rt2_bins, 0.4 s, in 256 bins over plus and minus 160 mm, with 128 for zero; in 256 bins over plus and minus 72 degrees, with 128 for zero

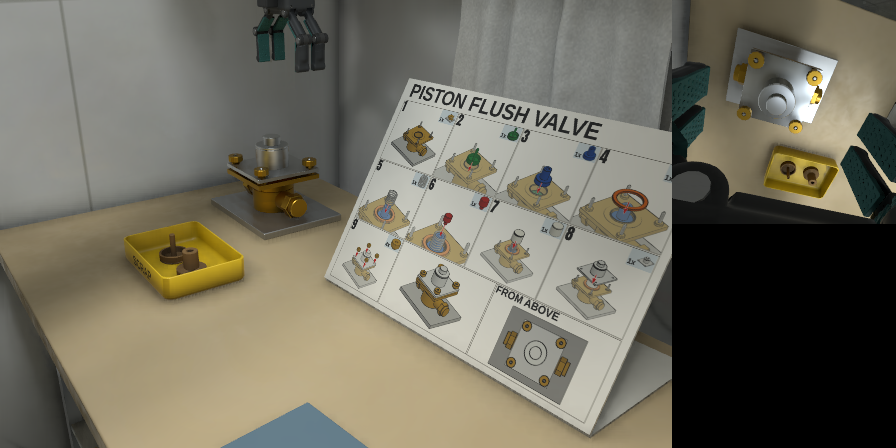R 897 235 251, 0 0 -100, 2 -100 0, 112. Camera 332 -757 437, 51 77 -38, 83 -55 0

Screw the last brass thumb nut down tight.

1 128 128 128 128 128 128 1
